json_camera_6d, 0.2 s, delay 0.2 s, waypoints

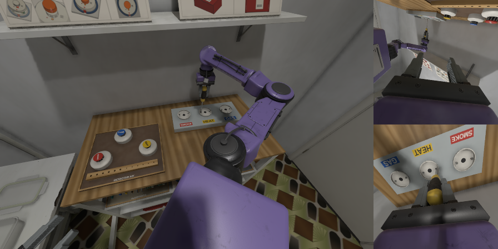R 99 -181 738, 0 65 76, -100 6 -5, 30. L -344 288 348, 46 -63 62, -89 -34 30, 60. Base. Head -62 49. Camera 645, 0 -66 -75
{"right": {"position": [0.099, -0.181, 0.738], "rotation": [0.077, 0.757, -0.648, -0.997, 0.058, -0.049], "gripper": 0.030}, "left": {"position": [-0.344, 0.288, 0.348], "rotation": [-0.022, 0.694, 0.720, -0.889, -0.343, 0.304], "gripper": 0.060}, "base": [0.000, 0.000, 0.000], "head": [-1.091, 0.856]}

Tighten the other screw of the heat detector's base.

{"right": {"position": [0.098, -0.180, 0.740], "rotation": [-0.277, 0.724, -0.631, -0.961, -0.208, 0.183], "gripper": 0.020}, "left": {"position": [-0.344, 0.288, 0.348], "rotation": [-0.026, 0.700, 0.714, -0.886, -0.347, 0.308], "gripper": 0.060}, "base": [0.000, 0.000, 0.000], "head": [-1.090, 0.856]}
